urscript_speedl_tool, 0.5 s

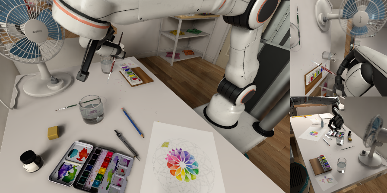R -89 218 502, 47 61 63, -81 2 58, 0, tips 24 56 155, 27 77 156, 9 64 89, -15 61 80, -31 58 73. Base. Camera 436, 4 63 77, 100 -7 0

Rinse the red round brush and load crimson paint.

speedl(in_tool([-0.085, 0.013, 0.159, 0.39, -0.18, 0.19]), a=5)
rq_move(255)
set_thumb([0.000, 0.000, 0.000])
set_index([0.000, 0.000, 0.000])
set_middle([0.000, 0.000, 0.000])
set_ring([0.000, 0.000, 0.000])
set_little([0.000, 0.000, 0.000])
set_base([0.000, 0.000, 0.000])
